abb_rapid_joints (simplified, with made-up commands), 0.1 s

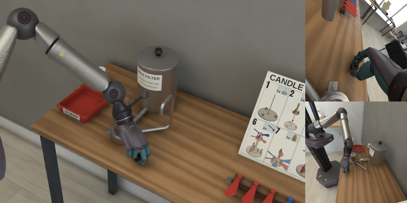R joints -38 66 -59 97 28 32 61, 556 -131 20, 0 -1 -100, 18 -98 1, 24, tips 15 26 125, 25 65 126, 6 66 125, -10 43 56, -22 42 51. Torso joints 672. Base. Camera 97 -1059 1133, 37 67 -64, 89 -45 3
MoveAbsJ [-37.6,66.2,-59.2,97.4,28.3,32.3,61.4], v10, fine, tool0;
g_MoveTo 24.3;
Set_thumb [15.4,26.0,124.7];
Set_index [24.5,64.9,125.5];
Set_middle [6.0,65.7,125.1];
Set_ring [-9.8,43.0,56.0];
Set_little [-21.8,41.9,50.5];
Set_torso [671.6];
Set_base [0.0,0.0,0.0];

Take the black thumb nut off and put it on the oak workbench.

MoveAbsJ [-37.3,66.6,-58.8,97.4,28.5,31.8,61.4], v40, fine, tool0;
g_MoveTo 9.4;
Set_thumb [17.9,38.8,121.8];
Set_index [22.8,55.5,122.8];
Set_middle [6.0,63.1,125.0];
Set_ring [-9.9,43.3,55.9];
Set_little [-21.4,42.0,50.4];
Set_base [0.0,-0.1,0.0];
